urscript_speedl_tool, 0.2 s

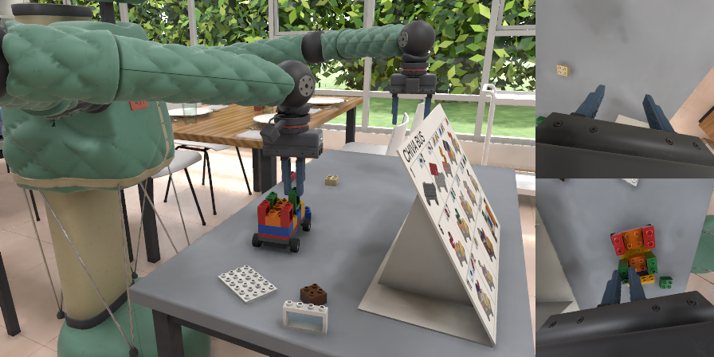R 46 298 804, 2 100 0, -95 2 32, 14. L 377 228 1123, 0 100 0, 94 0 -34, 67. Base. Camera 1154, -1 32 95, 100 2 0

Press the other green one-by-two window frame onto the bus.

speedl(in_tool([0.001, 0.002, 0.029, 0.00, 0.00, 0.00]), a=5) # right
rq_move(238) # right
speedl(in_tool([0.000, 0.000, 0.000, 0.00, 0.00, 0.00]), a=5) # left
rq_move(99) # left
set_base([0.000, 0.000, 0.00])
